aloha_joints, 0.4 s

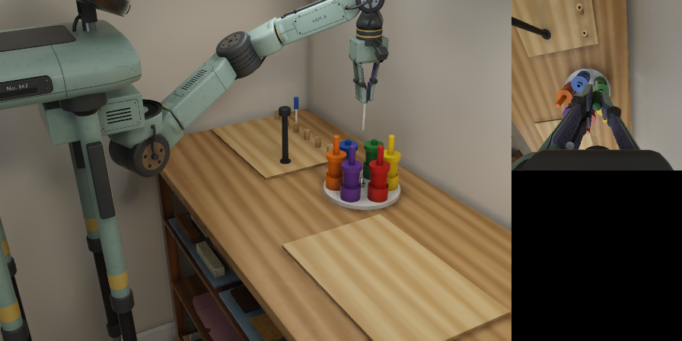R joints -21 117 80 56 -108 -112 -121, 806 -106 236, 0 0 -100, 99 -17 0, 13. Torso joints 611. Base. Camera -53 -1269 747, 37 81 -45, 90 -43 -3
[-0.373, 2.035, 1.396, 0.985, -1.886, -1.961, -2.114, 0.11, 0.611, 0.000, 0.000, 0.000]

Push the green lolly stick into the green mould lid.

[-0.253, 2.038, 1.425, 0.894, -1.864, -1.964, -2.132, 0.08, 0.610, 0.000, 0.000, 0.000]
